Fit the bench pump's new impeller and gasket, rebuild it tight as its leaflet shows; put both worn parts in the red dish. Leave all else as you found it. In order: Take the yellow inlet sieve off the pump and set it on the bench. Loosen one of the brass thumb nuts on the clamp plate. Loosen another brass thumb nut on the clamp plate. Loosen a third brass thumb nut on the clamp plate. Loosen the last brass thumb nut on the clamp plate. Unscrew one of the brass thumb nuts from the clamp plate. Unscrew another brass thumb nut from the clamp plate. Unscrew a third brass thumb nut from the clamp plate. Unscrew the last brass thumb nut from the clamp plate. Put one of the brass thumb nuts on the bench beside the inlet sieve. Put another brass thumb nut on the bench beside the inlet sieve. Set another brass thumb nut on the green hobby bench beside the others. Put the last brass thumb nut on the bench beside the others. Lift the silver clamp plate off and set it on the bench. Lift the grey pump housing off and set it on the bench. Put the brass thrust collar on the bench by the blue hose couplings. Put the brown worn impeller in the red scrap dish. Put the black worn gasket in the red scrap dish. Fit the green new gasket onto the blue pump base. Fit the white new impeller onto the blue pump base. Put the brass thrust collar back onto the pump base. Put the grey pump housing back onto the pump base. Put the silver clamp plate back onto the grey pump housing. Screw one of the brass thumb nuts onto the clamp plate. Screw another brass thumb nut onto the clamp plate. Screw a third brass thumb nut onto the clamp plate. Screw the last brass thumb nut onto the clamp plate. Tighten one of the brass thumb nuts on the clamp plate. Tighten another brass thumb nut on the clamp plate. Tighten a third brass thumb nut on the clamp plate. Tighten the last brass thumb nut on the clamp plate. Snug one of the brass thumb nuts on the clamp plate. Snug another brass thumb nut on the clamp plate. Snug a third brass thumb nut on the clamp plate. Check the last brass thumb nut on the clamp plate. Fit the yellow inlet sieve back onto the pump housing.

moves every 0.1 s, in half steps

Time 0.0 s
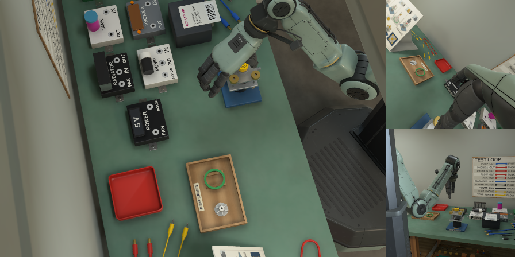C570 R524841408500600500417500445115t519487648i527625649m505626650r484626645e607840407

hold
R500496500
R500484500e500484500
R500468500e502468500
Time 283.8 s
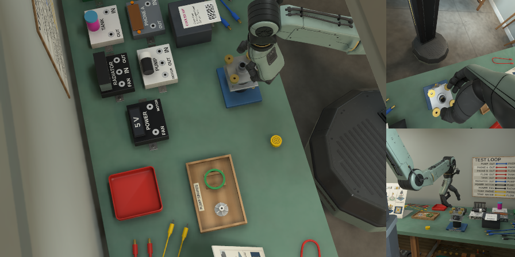C570 R537850424462585537561553442049t520522649i531591650m508589650r487548580e622800415

R507506479482542484500t500509500i500489500m500490500
R506510487469542476500t500508500i500494500m500495500
R507514495459542473500t500503500i500495500m500496500
R505514505456542477500t500503500
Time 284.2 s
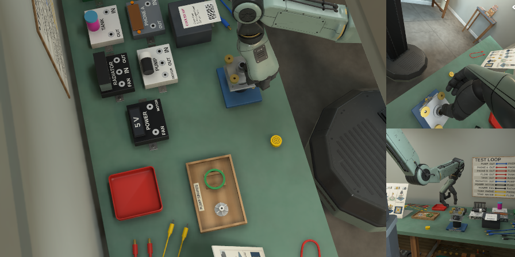C570 R540853421489597523545525414033t520529649i531582650m508582650r487548580e614795420

R509516511456540481500t500507498i499494499m500496499r500500499
R509512511463534488500t500501500i500499500m500499500r500500501
R507510509475524493500t499500500r500500501
R504506504488512499500t500498501m500501501
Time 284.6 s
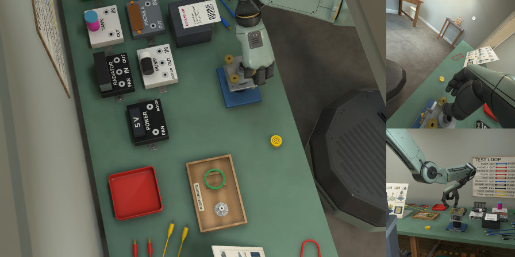C570 R542855422500600502526502403029t519532648i531579650m508580649r487548580e612793429

R502502500496504500500i500501500
Rm500501500r500500499
hold
hold
R500500502
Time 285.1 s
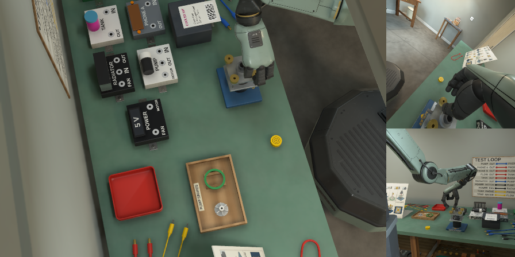C570 R542855422500600500524500403030t520531649i531580650m508581650r487548579e612793429

R500500502
hold
hold
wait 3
R502520500
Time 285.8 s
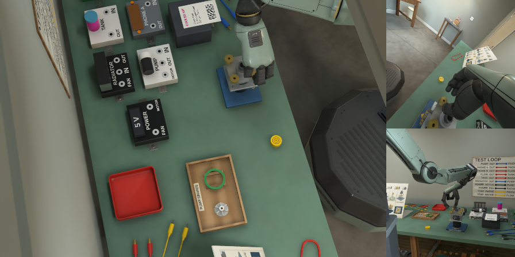C570 R542855422500600500524500403030t520531649i531580650m508581650r487548579e612793429

R502538500
R502538500
R500526500500500502500
R500514500
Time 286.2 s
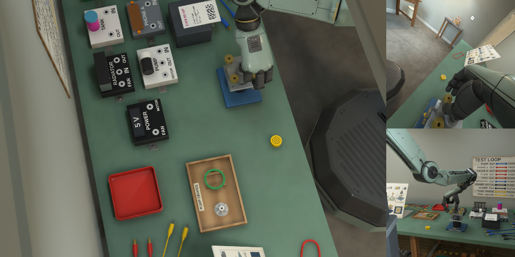C570 R542862422501600500524500403030t520531649i531580650m508581650r487548579e612792430

hold
hold
Rt500502500i500498500m500499500
Rt500506500i500494500m500495500
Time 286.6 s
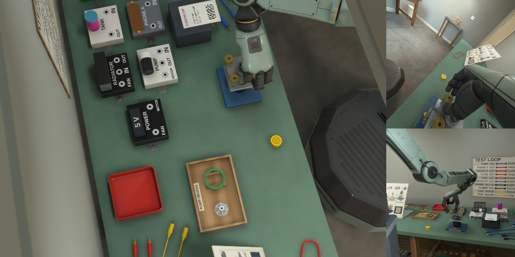C570 R542863422500600500524500403030t520532649i531580650m508581650r487548579e612792430

hold
Rt500505500i500494500m500495500
Rt500505500i500494500m500495500
Rt500499500i500494500m500495500
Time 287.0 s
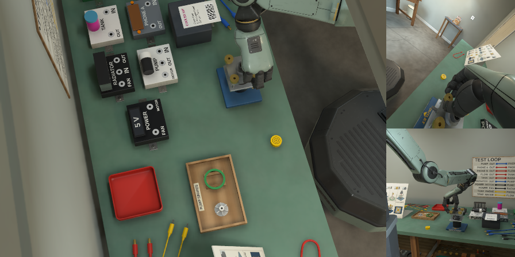C570 R542863422500600500524500403018t520537649i531574651m508575650r487548579e612792430

Rt500502499i500498499m500500499
Rt501507498i499497499m500499499r500500499
Rt501513496i499496498m500497498r500500496
Rt502515496i499494498m500495498
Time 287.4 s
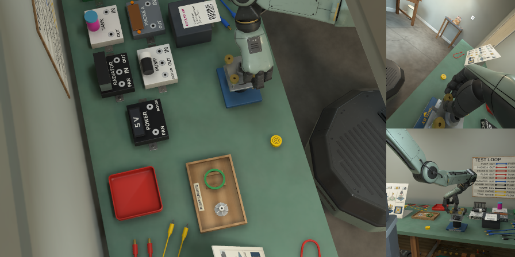C570 R542864422500600500524500403017t519538648i531572650m508575650r487548578e612792430

Rt502513497r500500496
Ri498493498m500494498r500500497
Rr500500497
Rr500501497
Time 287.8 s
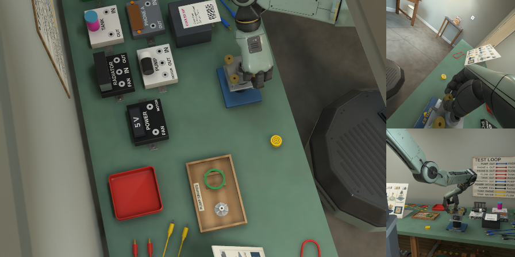C570 R542864422500600500524500403015t519539649i531572650m508574650r487548573e612792430

hold
Rr500501497
hold
Rr500501497
